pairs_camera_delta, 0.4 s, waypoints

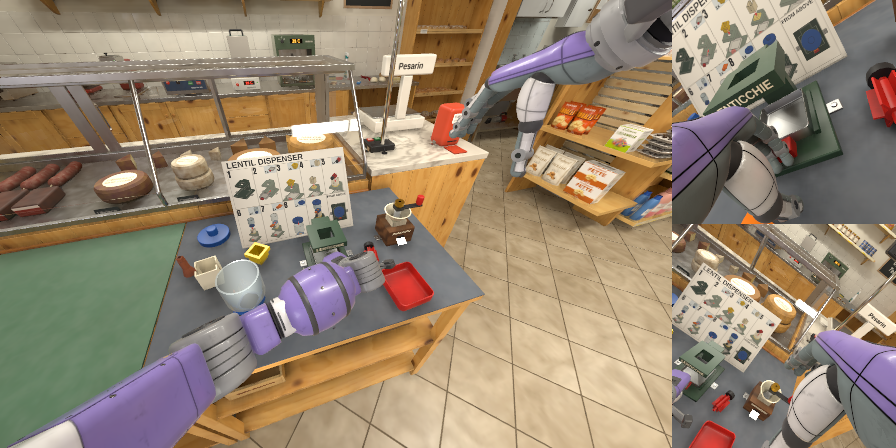R 220 -114 330, -4 69 72, -32 -69 65, 96, tips 15 -12 123, 21 106 124, 4 106 125, -13 107 122. L 7 163 673, -5 69 72, 53 63 -57, 33, tips 15 -22 125, 24 -71 125, 6 -70 125, -10 -40 66. Base. Head 0 41. Camera 596, 0 -75 -66

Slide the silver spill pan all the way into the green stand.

R: position x=+0 y=+0 z=+1 thumb thumb_x=+0 thumb_y=+0 thumb_z=+0 index index_x=+0 index_y=+0 index_z=+0 ring ring_x=+0 ring_y=+0 ring_z=+0 | L: position x=-1 y=+0 z=+2 rotation rx=-0.3 ry=+0.3 rz=+0.0 grip=+3 thumb thumb_x=+0 thumb_y=+2 thumb_z=-1 index index_x=+1 index_y=-4 index_z=+0 middle middle_x=+0 middle_y=-6 middle_z=+1 ring ring_x=+0 ring_y=+0 ring_z=+0 | base forward=+0 left=+0 turn_left=+0.0
